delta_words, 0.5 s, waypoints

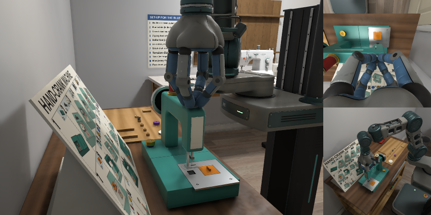R 64 111 493, 0 100 0, -49 0 -87, 11, tips 0 -15 158, 16 0 157, 0 15 157, -16 0 157. Base. Camera 324, 0 26 97, 100 0 0

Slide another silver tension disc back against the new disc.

R tipaway 0 close 11t500509500i491500500m500492500r510500500 B500500500
